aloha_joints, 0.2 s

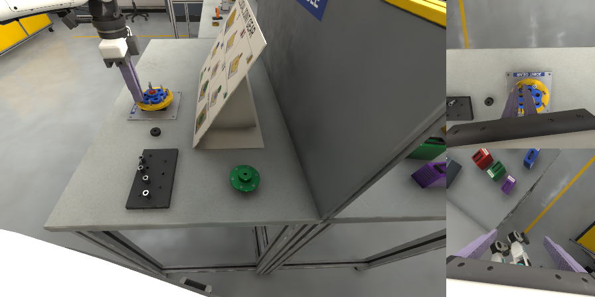R joints 154 69 -115 113 -55 114 -93, 309 -340 230, 0 0 -100, -64 -77 0, 128. L joints 113 48 -117 67 -72 88 -50, 551 398 58, 0 0 -100, 91 42 0, 11. Torso joints 240. Base. Head 15 49. Camera 144 20 386, 63 17 -76, 27 -96 0
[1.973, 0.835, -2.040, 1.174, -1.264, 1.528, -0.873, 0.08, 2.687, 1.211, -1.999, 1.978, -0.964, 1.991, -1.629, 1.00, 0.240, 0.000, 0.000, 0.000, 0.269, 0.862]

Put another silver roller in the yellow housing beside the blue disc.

[1.971, 0.836, -2.041, 1.175, -1.263, 1.525, -0.873, 0.16, 2.688, 1.210, -1.998, 1.977, -0.964, 1.991, -1.629, 1.00, 0.240, 0.000, 0.000, 0.000, 0.269, 0.862]
